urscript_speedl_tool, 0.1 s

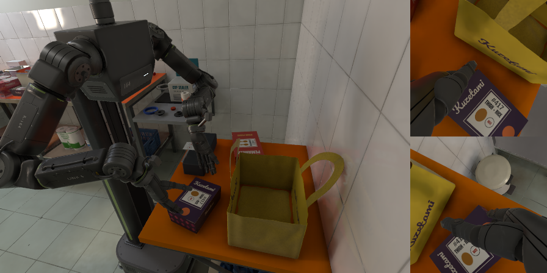R -113 469 475, 60 44 67, 3 82 -56, 58, tips 66 42 89, 21 112 90, 3 114 98, -12 106 95, -27 93 82. L -58 469 562, -31 44 -84, -51 -82 -24, 24, tips 46 -87 62, 22 -118 85, 3 -130 84, -15 -121 82, -33 -101 74. Base. Camera 622, -4 53 85, 100 8 0

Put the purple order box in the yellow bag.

speedl(in_tool([0.000, 0.000, 0.000, 0.00, 0.00, 0.00]), a=5) # right
rq_move(178) # right
set_thumb([0.000, 0.000, 0.000]) # right
set_index([0.000, 0.000, 0.000]) # right
set_middle([0.000, 0.000, 0.000]) # right
set_ring([0.000, 0.000, 0.000]) # right
set_little([-0.004, 0.033, -0.043]) # right
speedl(in_tool([0.000, 0.000, 0.000, 0.00, 0.00, 0.00]), a=5) # left
rq_move(179) # left
set_thumb([0.000, 0.000, 0.000]) # left
set_index([0.000, 0.000, 0.000]) # left
set_middle([0.000, 0.000, 0.000]) # left
set_ring([0.000, 0.000, 0.000]) # left
set_little([0.000, 0.000, 0.000]) # left
set_base([0.000, 0.000, 0.00])
